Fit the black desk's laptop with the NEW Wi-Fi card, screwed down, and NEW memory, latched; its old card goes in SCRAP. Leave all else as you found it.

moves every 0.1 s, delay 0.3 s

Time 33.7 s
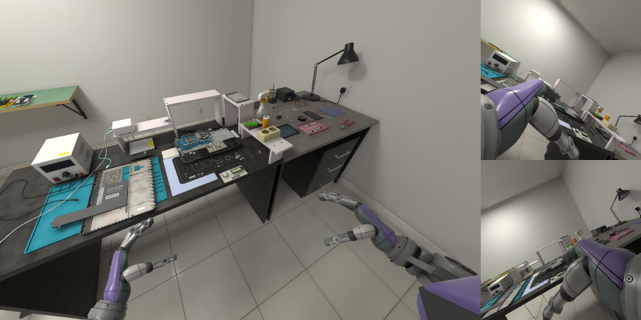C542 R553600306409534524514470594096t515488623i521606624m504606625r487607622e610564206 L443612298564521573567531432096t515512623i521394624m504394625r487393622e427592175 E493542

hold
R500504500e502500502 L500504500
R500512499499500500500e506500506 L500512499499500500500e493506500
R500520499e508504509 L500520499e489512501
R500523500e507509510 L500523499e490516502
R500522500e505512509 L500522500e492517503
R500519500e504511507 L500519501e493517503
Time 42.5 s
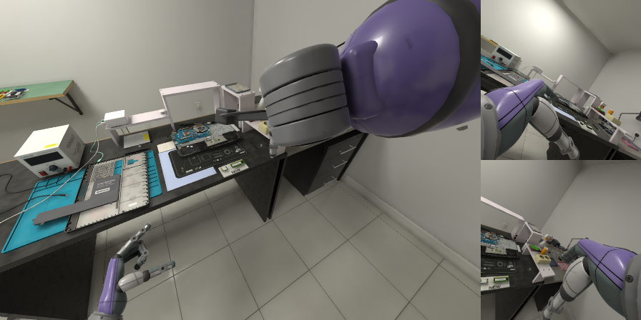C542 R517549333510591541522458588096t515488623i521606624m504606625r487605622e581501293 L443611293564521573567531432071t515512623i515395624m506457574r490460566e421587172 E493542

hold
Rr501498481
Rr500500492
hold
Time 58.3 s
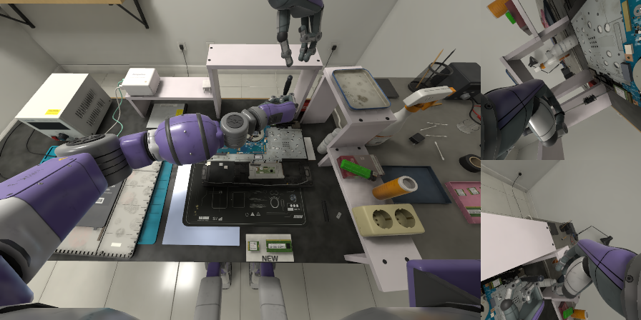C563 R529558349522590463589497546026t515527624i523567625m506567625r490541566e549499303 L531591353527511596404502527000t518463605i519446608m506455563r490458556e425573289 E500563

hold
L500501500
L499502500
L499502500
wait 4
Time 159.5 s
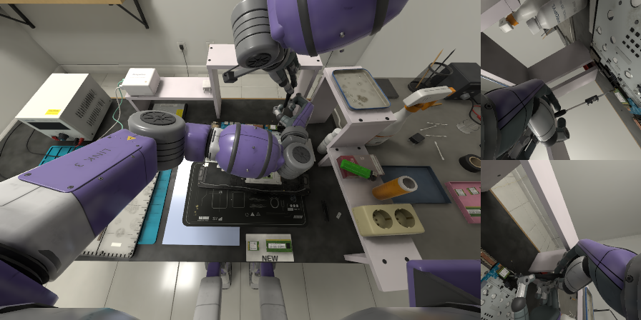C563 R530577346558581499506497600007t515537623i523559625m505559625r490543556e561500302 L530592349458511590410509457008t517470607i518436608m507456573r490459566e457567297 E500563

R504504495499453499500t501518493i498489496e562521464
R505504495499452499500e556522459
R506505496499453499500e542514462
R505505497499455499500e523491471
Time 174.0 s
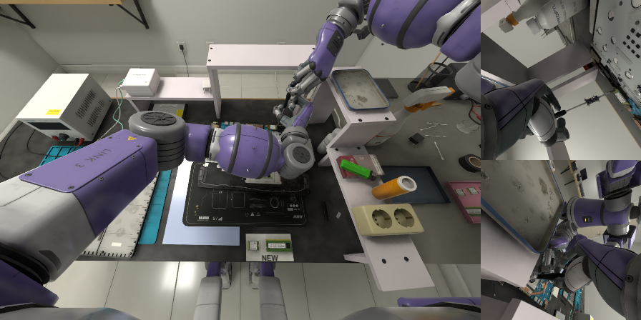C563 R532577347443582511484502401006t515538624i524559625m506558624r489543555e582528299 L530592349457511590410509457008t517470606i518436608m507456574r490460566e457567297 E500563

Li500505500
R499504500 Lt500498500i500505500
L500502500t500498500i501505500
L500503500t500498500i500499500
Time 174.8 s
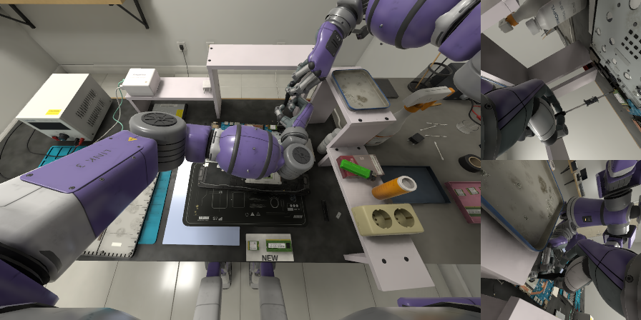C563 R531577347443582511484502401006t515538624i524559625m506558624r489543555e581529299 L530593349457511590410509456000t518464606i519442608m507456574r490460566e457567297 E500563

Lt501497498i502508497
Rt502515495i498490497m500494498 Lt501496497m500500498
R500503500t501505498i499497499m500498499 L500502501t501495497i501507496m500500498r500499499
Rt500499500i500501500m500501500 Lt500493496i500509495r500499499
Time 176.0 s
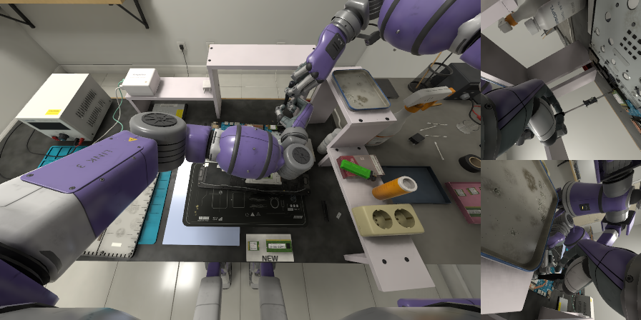C563 R532577346448582524461502408016t515533624i524564626m506563625r489543555e588529294 L530593349458511590410509457000t517463606i519445608m507456569r490459561e457567297 E500563

R496499497501540502500r501497507e521489473
R496499498501532502500r500499505e512485483 Lt503486492i503514491
R497499499501527502500e506481490
R498500498500525501500 Lt504485491i504515489r500500499
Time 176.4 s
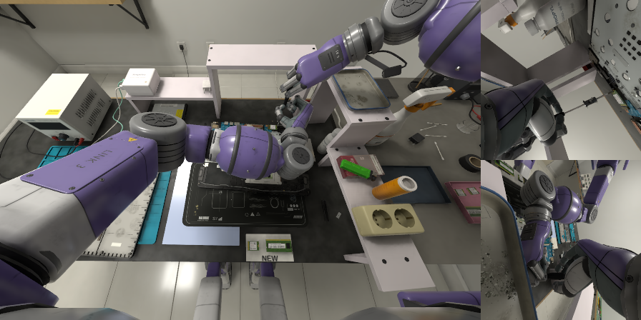C563 R532577346476582552410502456020t515530624i524564625m507564625r490541561e606525278 L530593349458511590410509457000t516463606i519445608m507456568r490459561e457567297 E500563

R497499499500523501500
R497500499500521501500m499500500e496483502 Lt504484490i504516488m500500499
R497500499500520501500
R498500500500520501500m500501500r500500501 Lt504483490i504517488r500499499
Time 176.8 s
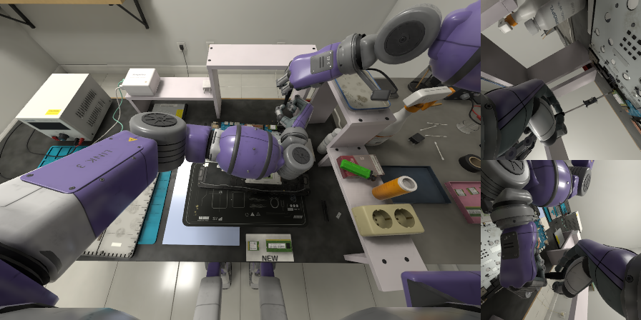C563 R531576346498581559400501495020t515529624i524564625m507564625r490540564e609518272 L530593349458511590410509457000t517463606i519445608m507456568r490459560e457567297 E500563

R498500501500522501500 Lt504482489i504518487m500500499
R498501502500530500500t500499500
R496500503500539500500e478507529 Lt504481488i504519486e500499500
R495499504501546501500e465501539
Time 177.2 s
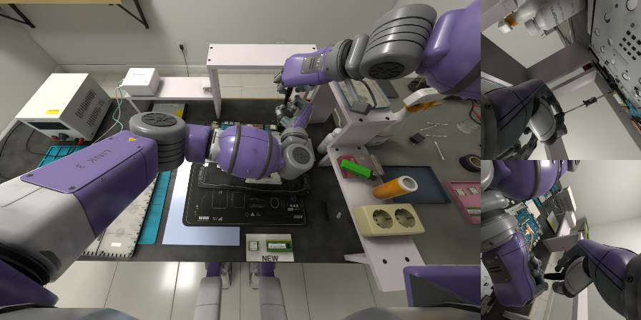C563 R531576345514581557403500525020t515529624i524564625m506565625r490540565e608515274 L530593349458511590410509457000t517463606i519445608m507456567r490458559e457567297 E500563

R495499504501550501500e454501544 Lt504480487i504519485
R497499505501552501500e446503543
R497499505500553500500e440503539 Lt505479486i505520484m500500499r500500499
R498500505500552500500e443505531
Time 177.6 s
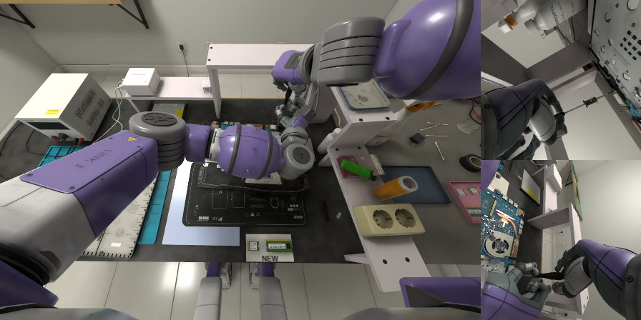C563 R530576345543581539433499575021t515529624i524564625m506565625r490540565e599518285 L530592349458511590410509457000t517463606i519445608m507456566r490458559e457567297 E500563

R499501504500552500500e442494524 Lt505478485i505521483
R500501504499552500500e443481517
R501499505499551500500e445475511 Lt506477485i506522482
R502499505500551500500e449482506 Le500499500
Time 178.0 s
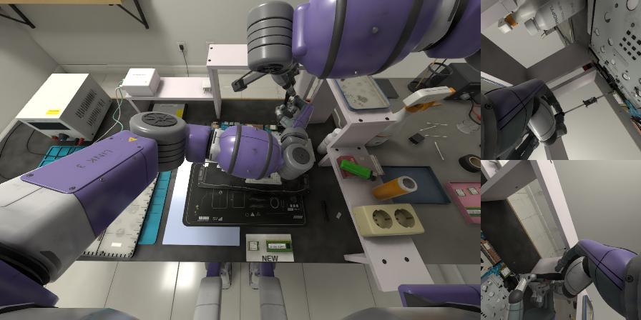C563 R530576346557582498506498600021t515529624i524564625m506565625r490540565e576520301 L530593349458511590410509457000t516463606i519445608m507456565r490458558e457567297 E500563

R503498505501550500500e459499504 Lt506476483i506523480m500499499r500500499
R503499504501544501500e470509503
R503500503500534501500e474506502
R502500502500521500500 Lt506475482i506524479m500500499r500499499
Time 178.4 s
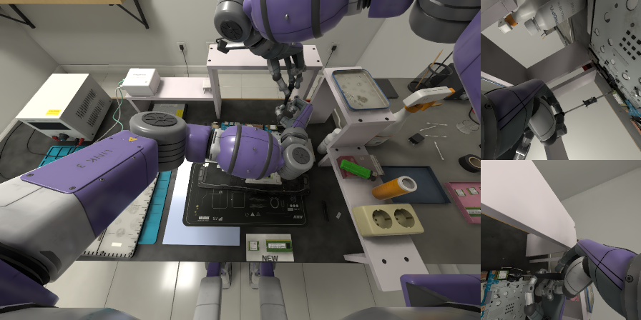C563 R530577346543582462567499574021t515529624i524564625m506565625r490540565e553512307 L530593349458511590410509457000t517463606i519445608m507456565r490458558e457567297 E500563

hold
Lt506474481i506525478
hold
Lt507473480i507526477
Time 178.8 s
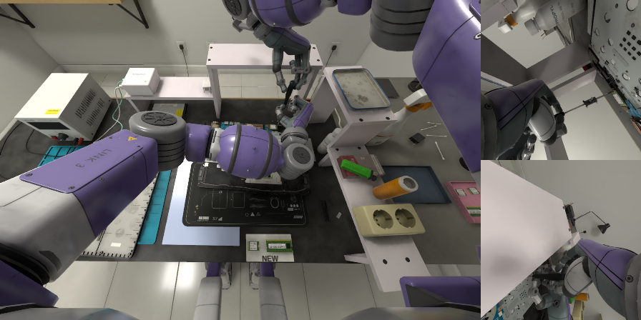C563 R530576347517583446596499529021t515529624i524564625m506565625r490540565e542515307 L530593349458511590410509457000t517462606i519445608m507455564r490457557e457567297 E500563

hold
Ri500499500 Lt507473478i507526475m500500499
R500500501t500504500i500495500m500496500e498497499
R500500502i500495500
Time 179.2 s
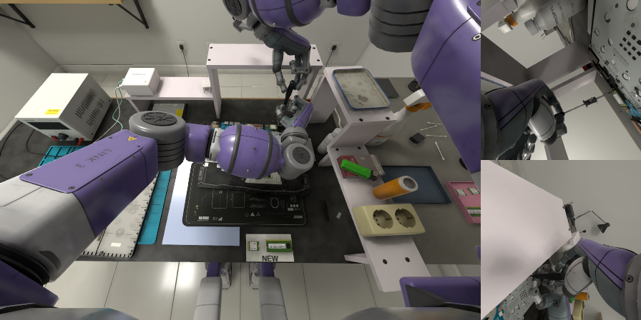C563 R530576347517583446596499529021t515529624i524564625m506565625r490540565e541515308 L530593349458511590410509457000t517462606i519445609m507455564r490457556e457567297 E500563

R499500502t500504500i500494500m500496500
Rt500504500i500496500m500496500
Ri500499499m500496500
Rt500504500i499500499m500496500
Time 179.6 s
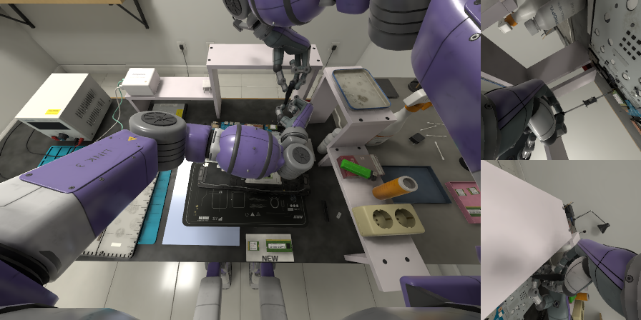C563 R530576347517583446596499530014t515532624i524560626m506562625r490540565e541514307 L530593349458511590410509457000t517462606i519444609m507455563r490457556e457567297 E500563

Rt501505499i499495499m500498499
Rt502512496i498491498m499495497r500500498
Rt502514494i498490497m499493496r500500497
Rt502515495i498490497m499492497
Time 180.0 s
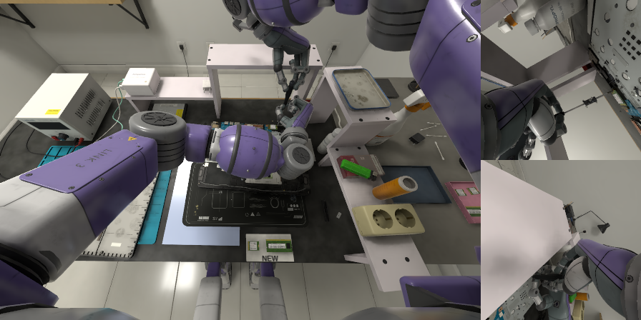C563 R530576347518583446595499530010t515534625i524559625m507559626r490540565e540515307 L530593349458511590410509457000t517462606i519444609m507455563r490457556e457567297 E500563

Rt502515495i498490497m500492497r500500497 Lt507474480i507526477
R500501500t502516495r500500497 Lt503486492i503514491
R500503500 Lt500500499i500501500
R500504500t502517494i498490496r500501497 Lt500501500i500499500
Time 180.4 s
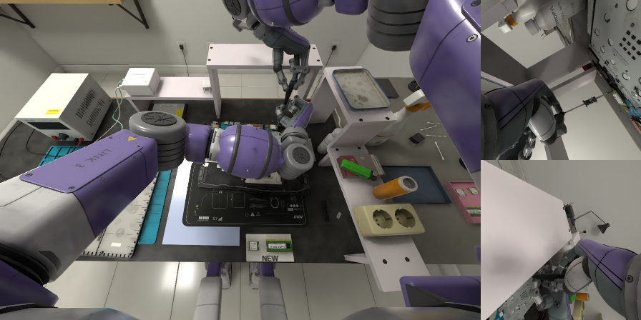C563 R530576347518583447595499530007t515535624i524557626m506558625r490540563e540515307 L530593349458511590410509457000t517462606i519445609m507455563r490457556e457567297 E500563

R500504500t502519493i498489496m500491496 Lt500502500i500498500
R499504499500494500500t503522492m499490495r500501497 Lt501502500i500497500
R499504499500484500500r500501498 Lt501503500i500496500
R498503498500472500500 L500498501t501508500i499493499m500501505r500502504
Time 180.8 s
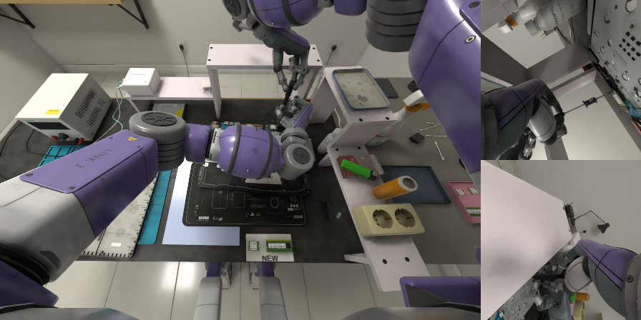C563 R530576348518583447596499530007t514535624i524556625m506558625r490541559e540515308 L530593349458511590410509457000t516464606i519444609m507455563r490457556e457567297 E500563

R497503497499461500500r500501499e519476495 L500496500t500506500m500501506r500501505
R497504496499455500500 L500496500t500503500m500500506r500501505
R498504495499453499500 Li500499500m499500506r500501505
R499504495500452499500e536487492 Lm499500505r500501504
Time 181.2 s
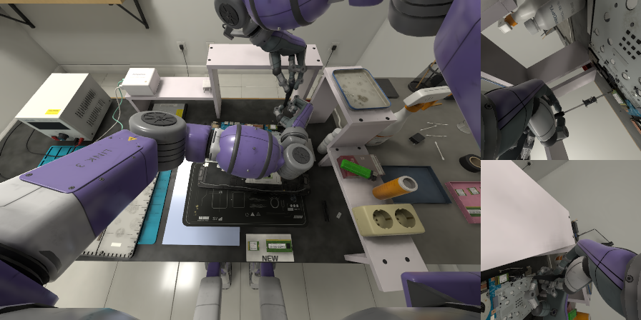C563 R530576347533583455582498557005t514536624i524555625m505558625r489542556e544511307 L530592349457511590410509457007t517469606i518438608m507456565r490458558e457567297 E500563

R500503495500453500500e540490490 Lt500499500r500501503
R501504494499453500500e544489486 Lm500500502
R502504494499453499500e551501484 Lr500500501
R502504494499452500500e563513479
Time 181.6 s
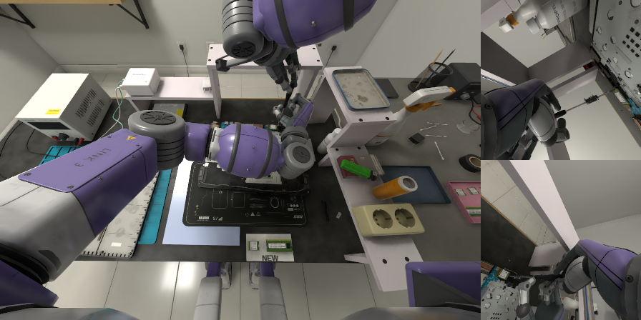C563 R529576347556582488525497597005t514537624i524555626m505558625r489543556e556502304 L530592349458511590410509457009t517470606i518436608m506456573r490459564e457566297 E500563

R503504494499452500500e567518472
R505504495499452499500e563522466
R505505496499453499500e559524461
R506505497499452499500e548515460
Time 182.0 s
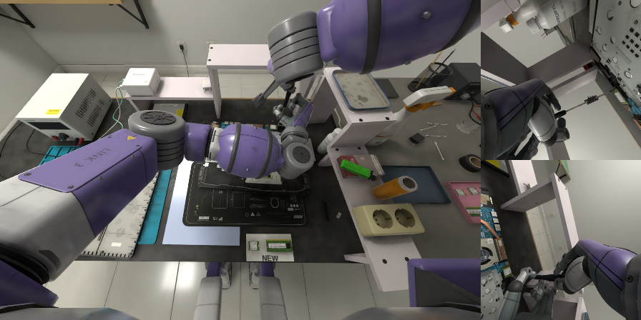C563 R529576346552581527457498590005t514537624i524555626m505558625r489543556e577501296 L530592349458511590410509457008t517470606i518436608m506457574r490460566e457566297 E500563

R506505497499454499500e527496469
R505504499499462500500t503519492m500488494
R504504501500477501500
R503504501500488501500e494484499
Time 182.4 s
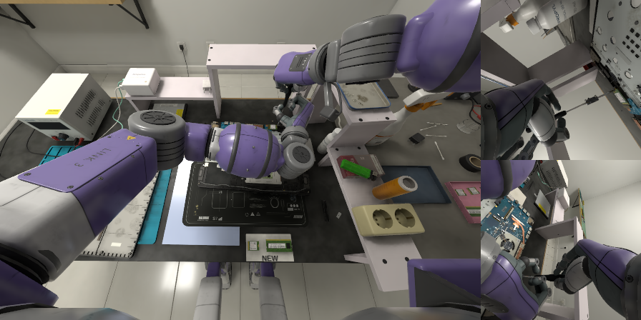C563 R530576346529581551413500549005t514537624i524555625m505558625r489543556e601508281 L530592349458511590410509457008t517470606i518436608m506457574r490460566e457566297 E500563

R502504500499491500500e492487502
R503504502499492499500e496494502
R503504502500492499500e502504500
R502504502500492500500
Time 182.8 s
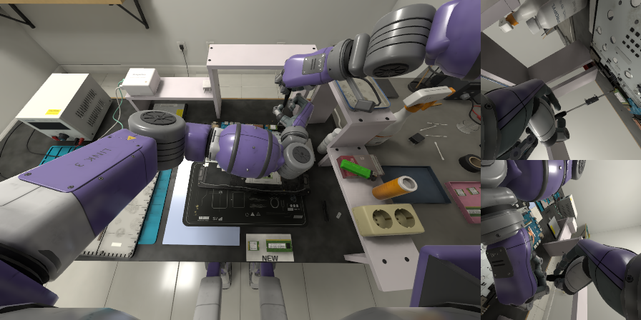C563 R530577345506581559401500510005t514537623i524555625m505558625r489543556e602500276 L530592349457511590410509457008t517470606i518436608m506457574r490460566e457566297 E500563

R502503501500492500500
R503503500499492499500
R502504500499492499500
R502504500500491500500
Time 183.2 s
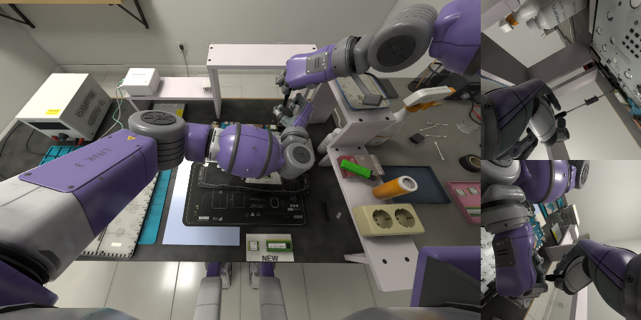C563 R530576346499581559400500498005t514537623i524555625m505558625r489543556e603501275 L530592349458511590410509457008t517470606i518436608m506457574r490460566e457566297 E500563

R502504500500490500500
R504504501499482499500
R504504502499471499500
R505504502499464499500
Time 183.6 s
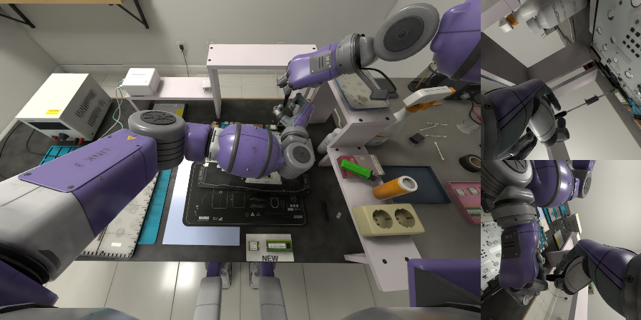C563 R531576346493581559401500488005t514537623i524555625m505558625r489543556e607511274 L530592349458511590410509457008t517470606i518436608m506457574r490460566e457566297 E500563

R504504503500459499500
R503504504500454499500e469512535
R502503505499452499500e458517541
R501503505499456499500e453518539
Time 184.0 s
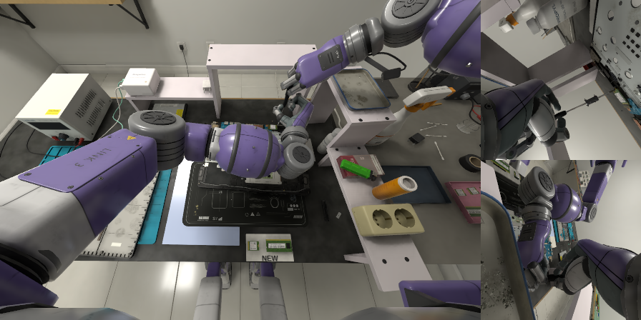C563 R531576346469581549416502445005t514537623i524555625m505558625r489543556e606521277 L530592349457511590410509457008t517470606i518436608m506457574r490460566e457566297 E500563

R501503504499464499500t501519493i498489496e455511532
R500503502500475499500e466503521
R500503501500486499500
hold
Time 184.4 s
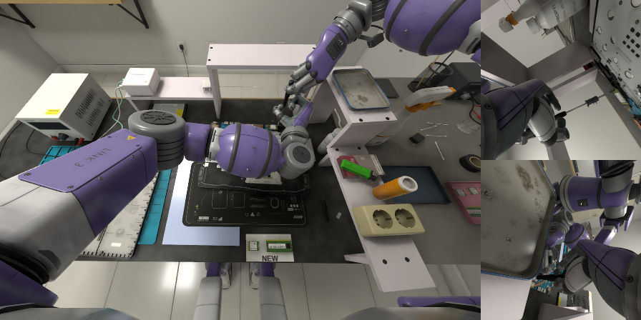C563 R531576347445581520468502405005t514537623i524555626m505558625r489543556e590528293 L530592349457511590410509456008t517470606i518436608m506457574r490460566e457566297 E500563

hold
R500503500 Li500501500
R499503501 Lt500496500i500505500
hold
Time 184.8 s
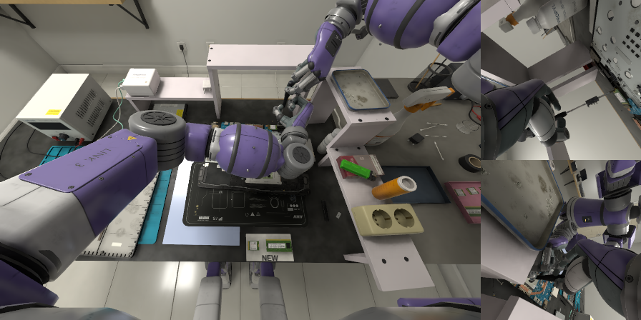C563 R531577347443582510485502401004t514537623i525554625m505558625r489543556e581529299 L530592349457511590410509457008t517470606i518436608m506457574r490460566e457567297 E500563

Lt500496500i500505500
L500501500i501505500
L500503500i501505500
Lt501498500i501505500
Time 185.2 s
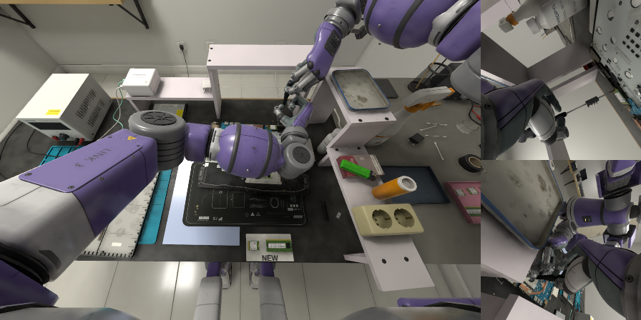C563 R531577347443582510485502401004t513537623i525554625m505558625r489543556e581529299 L530592349457511590410509457003t517466606i518440608m506457574r490460566e457567297 E500563

Lt500498500i500505500
Rt503519493i497491496m501487493 Lt500502500i500501499
L500500501t501490493i502511492m500500499r500500499
Lt503479486i505520484m500500497r500500497
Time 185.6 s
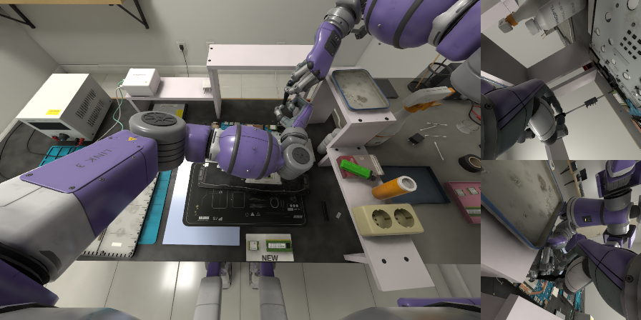C563 R531577347443582510485502401004t513537623i524554625m505558625r489543556e581529299 L530593349458511590410509457000t517465607i519445609m506457574r490460566e457567297 E500563

Lt505472479i506526477
Rm499488494 Lt504473479m500500497r500500497
Rt502510497i499496498m499494497 Lt505471477i506527475m500500497r500500497
R501502500t500501500i500501500m499500500 L500501500i507528475m500500497
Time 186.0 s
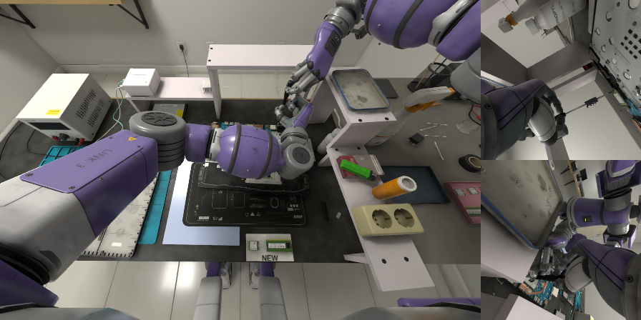C563 R531577347443582510485502401005t514536624i524553625m507558625r489543556e581529299 L530593349457511590410509457000t517464606i520445609m506456572r490459564e457567297 E500563

R500501500t500499500m500501500 Lm500500497r500500497
Rt500499500i500502500m500501500 L500501501
R500500499500506500500t500498500i500502500m501502500 Lm500500497r500499497
R500499498500516501500t500498500i500503500m500503500
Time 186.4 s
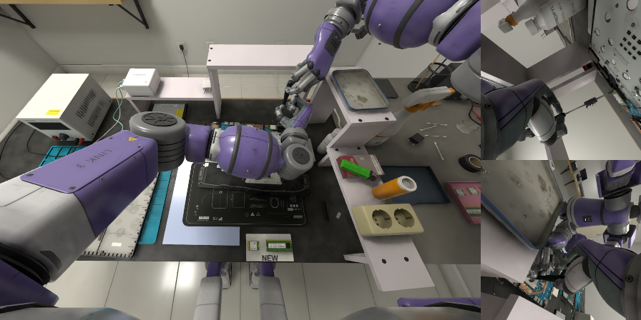C563 R531577347444582510485502401007t513535624i524555625m507559625r489543556e581529299 L530593349458511590410509457000t517464607i519444609m506456568r490459560e457567297 E500563

R501499497500529501500t501495500i500508500m500505500r500499504e539499475 Lm500500497r500499498
R500500496500542501500t502495500i500508500r500498506
R498499495500549501500t502498500r501498507e550495455
R498499495500551501500t501500500r500499505e540490458 Lm500499499r500499499
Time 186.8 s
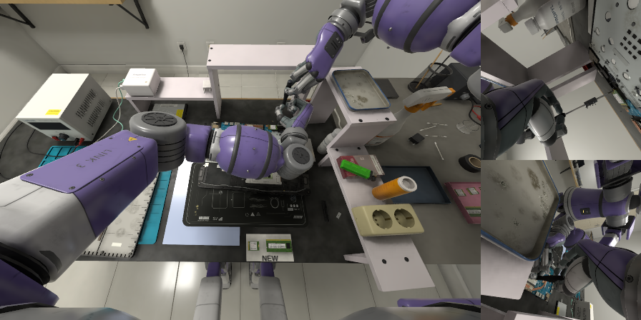C563 R531576347446582520469502405013t513532624i524557625m507562625r489543556e585529296 L530593349458511590410509457000t517464607i519445609m506456565r490459557e457567297 E500563

R497499496500547501500m499500500r500500504e530488464
R497499498501535502500e517487477
R497499499501528501500
R497500499500526501500e503480494
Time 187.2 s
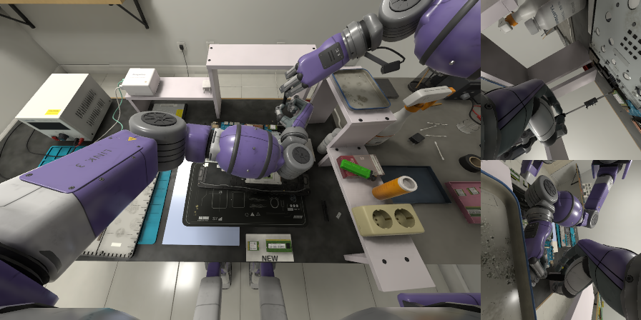C563 R531577346472582550414502449021t515529624i524564625m507565625r490540564e604526279 L530593349458511590410509457000t517464608i519445608m506456563r490458556e457567297 E500563

R497500499500524501500m500499500 Lt506471475i507527477
R498500499500521501500e496479501
R498501499500521501500
R498500500500520500500
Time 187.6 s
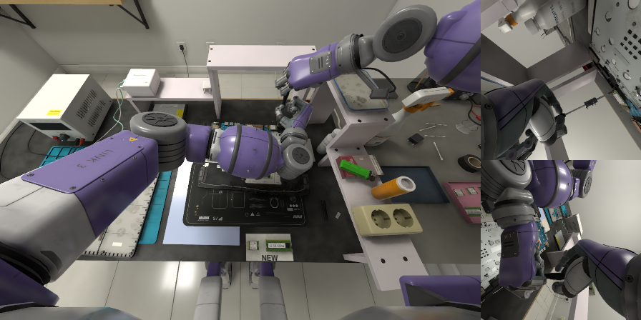C563 R531577346495581558400501490021t515529624i524565625m506566625r490541566e609520273 L530594349457511590410509457000t517464608i519445608m506455563r490457556e457567297 E500563

R498499501500521500500m500498499
R498500502500526500500
R497500502500536501500
R496499503501545501500e469505535
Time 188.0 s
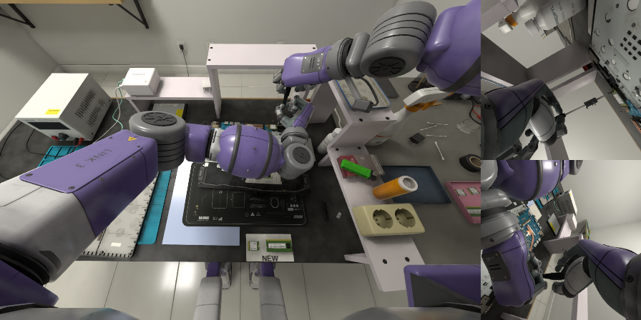C563 R530576345512581557402501520021t515529624i524565625m506566626r490541566e608514274 L530592349458511590410509457000t517464608i519445608m506455563r490457556e457567297 E500563

R496499505501549501500e458500542 Lt506471474i507527478
R496499505501551501500e447501544
R497500504501552500500m500500501e443502540
R498499505501552500500i499499500e443505533
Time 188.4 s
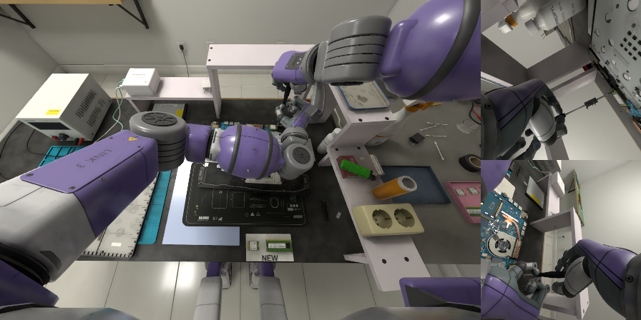C563 R530576346537581545422500563021t515529624i524565625m506565625r490541566e600519284 L530593349458511590410509457000t517464608i519445608m506455563r490457556e457567297 E500563

R498500505500552500500m500501500e443498526
R499502504499551500500e443485519 L500501500
R500500505499551500500e444477513
R502499505500552500500e447480508
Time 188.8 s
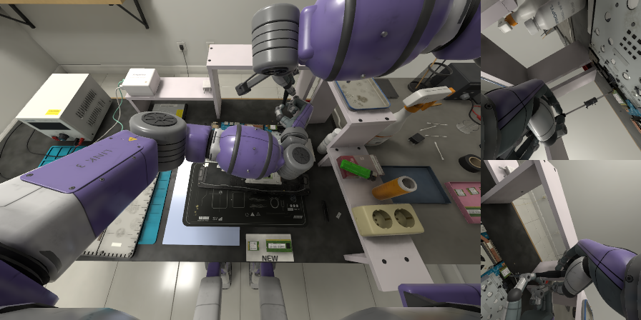C563 R530576346557582503498498600021t515529624i524565625m506564626r490541566e578520300 L530593349457511590410509456000t517464608i519445608m506455563r490457556e457567297 E500563

R503498506501551501500e456493505
R503499505501547501500e464507504
R503501503500538501500e470508503 Lt506471473i507526479
R503499502501526500500e479501500
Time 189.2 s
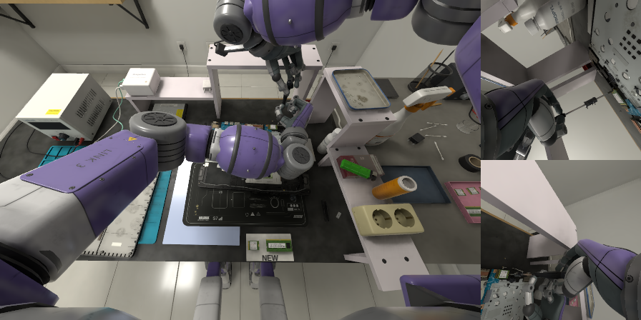C563 R530576347542582462569499573021t515529624i523565625m506565625r490541566e554513307 L530593349457511590410509456000t517464608i519445608m506455563r490457556e457567297 E500563

R501498502501512500500 Lt506473475i507527477
hold
R500501500
R500500500500500500500
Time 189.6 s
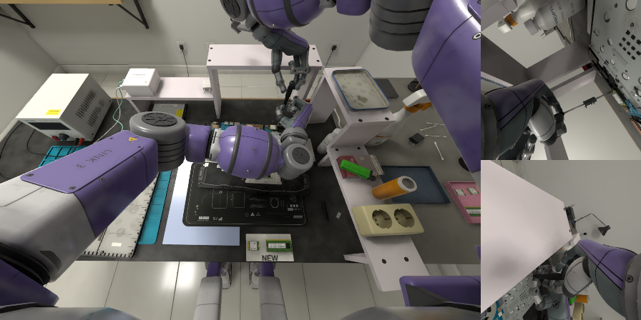C563 R530576347518583447595499530021t515529624i523565625m506565625r490541566e541515307 L530593349457511590410509456000t517462606i519445609m506455563r490457556e457567297 E500563

hold
hold
R501501500t500503500i501497500m500497500
Rt500504500i501496500m500496500
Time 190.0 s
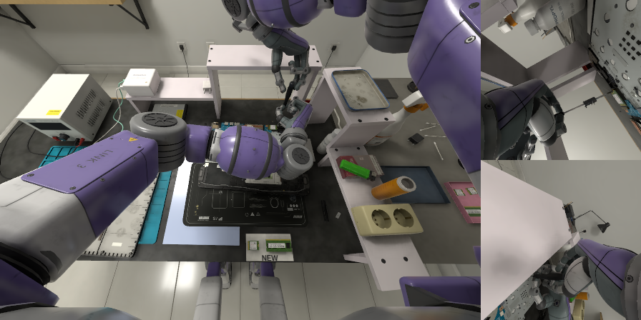C563 R530576347517583447596499529021t515529624i523565625m506565625r490541566e540515308 L530594349458511590410509457000t517461606i519445609m506455563r490457556e457567297 E500563

R501500500t500504500i500496500m500496500
Rt500504500i500495500m500496500
Rt500504500i500495500m500496500
Rm500496500 Lt506474477
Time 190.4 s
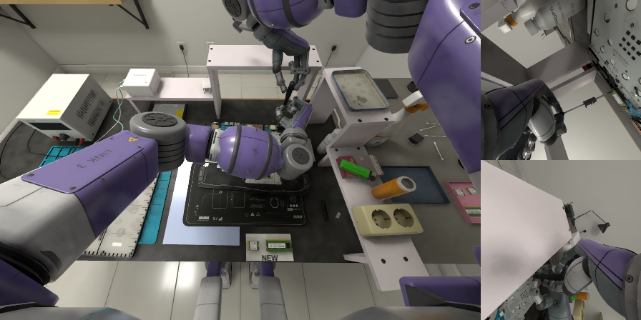C563 R530577347517583447596499529015t515532624i524562625m506562625r490541566e541515308 L530594349458511590410509457000t517461606i519445609m506455563r490457556e457567297 E500563

Rt500503499i499498499m500499499
Rt501511496i498496498m500496497r500500498
Rt502518493i498492497m500493496r500500497
Rt502519493i498491497m500491496
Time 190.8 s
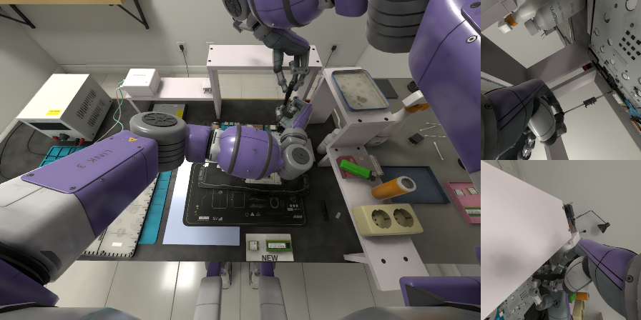C563 R530576347517583447596499529010t515534625i524558626m506559626r490541566e541515308 L530594349458511590410509457000t517462606i519445609m506455563r490457556e457567297 E500563

Rt502519493i498489496m499490496r500500497 Lt504479484i505522484
R500502500r500500497 Lt502492496i502509496
R500503500 Lt500501500i500499500
R500503500t502520492r500501497 Lt500501500
R500504500500498500500 Lt500502500i499498500
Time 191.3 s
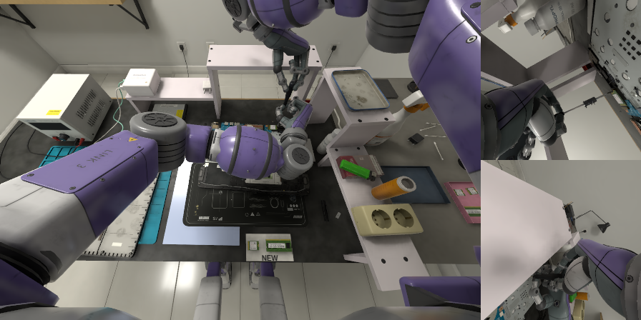C563 R530577347517583447596499529007t516536624i523558625m507558625r490541562e541515308 L530594349458511590410509457000t517462606i519445609m506455563r490457556e457567297 E500563

R499504499500490500500r500501497 Lt500502500i499498500
R498503498499480500500 Lt500506500i499494500m500500502r500501502
R497503497499467500500e516479496 L500498501t501507501i499491499m500501506r500501505
R497503496500457499500r500501499 L500496500t501505500i500494499m500500506r500501505
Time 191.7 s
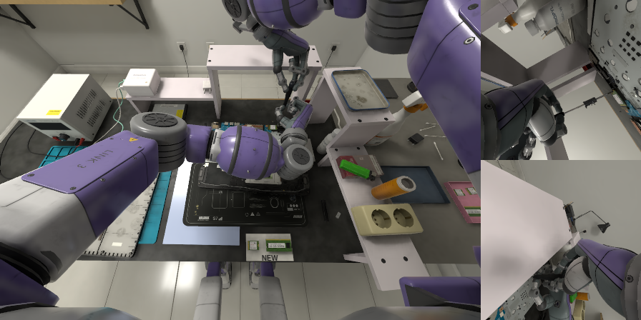C563 R530577348518583447595499530006t515536624i523557625m506558625r490542559e541515308 L530594349458511590410509457000t517463606i519443609m506455563r490457556e457567297 E500563

R497503495500453499500 Li500498499m500500506r500501506
R498504494499452500500 Li500501500m500500505r500501505
R499504495499453500500e537488491 L501500501m500501504r500501504
R500503494499453500500e541489488 Lt500499501m500500503
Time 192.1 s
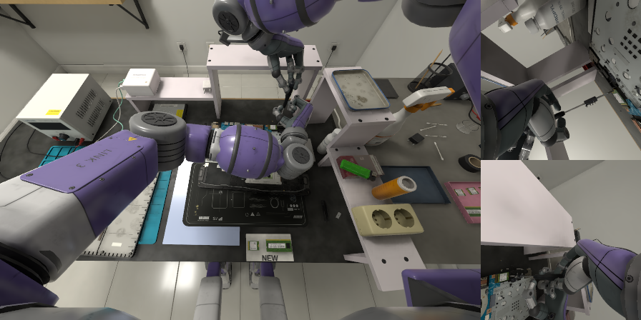C563 R530577347540582460573498569006t515537623i523557625m506558625r490542557e547507306 L530593349457511590410509457009t517470606i518435608m506456568r490458560e457567297 E500563

R501504494499453500500e549498486 Lr500500501
R502504493499452499500e557505482 Lm500500501r500500501
R503504494499452500500e563514476
R504504494499452500500e566522469
